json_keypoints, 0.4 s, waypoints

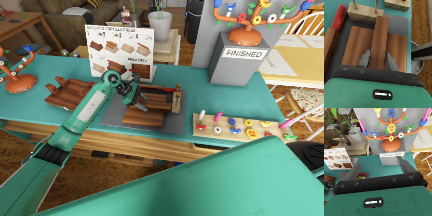R 412 -464 476, 83 -21 -51, -28 -96 -5, 110. L 537 -64 51, -27 -60 -76, -91 42 -1, 46. Base. Camera 125 -24 559, 58 -18 -80, -29 -96 0
{"right": {"points": [312.5, -438.5, 537.6, 430.3, -401.7, 479.4, 394.2, -526.5, 472.7]}, "left": {"points": [569.3, 7.1, 142.1, 506.5, -50.5, 51.3, 566.8, -78.4, 51.6]}, "base": [0.0, 0.0, 0.000]}

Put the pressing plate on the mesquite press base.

{"right": {"points": [312.6, -438.5, 537.5, 430.4, -401.8, 479.4, 394.3, -526.5, 472.8]}, "left": {"points": [569.8, 7.5, 156.1, 514.7, -53.6, 65.2, 559.9, -74.5, 65.5]}, "base": [0.0, -0.1, 0.000]}
